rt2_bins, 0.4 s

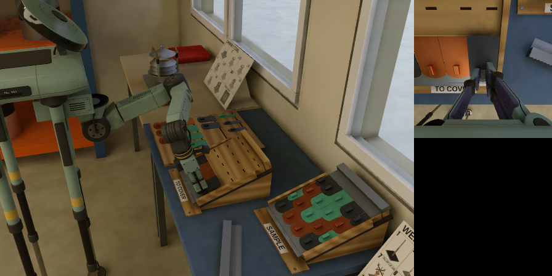R 536 -388 72, 34 -2 -94, -6 -100 0, 11. Base. Camera 169 -1491 942, 29 81 -50, 94 -34 0

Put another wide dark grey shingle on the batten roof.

0 132 128 119 128 128 128 254 128 128 128
